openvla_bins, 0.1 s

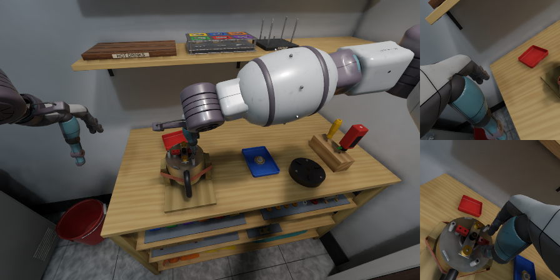R -59 14 573, -1 71 71, -17 -70 70, 13, tips 21 34 153, 23 81 155, 9 54 93. L -376 8 504, 0 74 67, 18 66 -73, 119, tips 22 14 152, 30 -130 154, 6 -130 154. Base. Head -10 42. Camera 619, 0 -74 -67

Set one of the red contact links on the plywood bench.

127 131 131 128 128 128 27 128 128 128 128 128 128 128 128 128 128 128 128 128 128 128 255 128 128 128 128 128 128 128 128 128 128 128 128 128 128
